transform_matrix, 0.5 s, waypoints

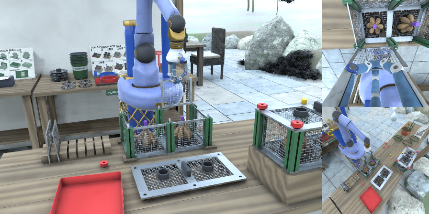R 327 83 270, -8 1 -100, -54 -84 3, 1, tips 0 -8 146, 7 1 146, -9 6 147. Base. Camera 1535 -316 584, -91 24 -33, 27 96 -3
matrix: 0.837 -0.540 -0.085 0.327 -0.541 -0.841 0.014 0.083 -0.079 0.035 -0.996 0.270; gripper: 0.001; thumb: 0.000 -0.008 0.146; index: 0.007 0.001 0.146; middle: -0.009 0.006 0.147
base: 0.000 0.000 0.000

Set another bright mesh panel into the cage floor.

matrix: 0.824 -0.557 -0.104 0.325 -0.560 -0.828 0.000 0.082 -0.086 0.058 -0.995 0.266; gripper: 0.000; thumb: 0.000 0.000 0.142; index: -0.007 -0.003 0.138; middle: 0.007 -0.006 0.136
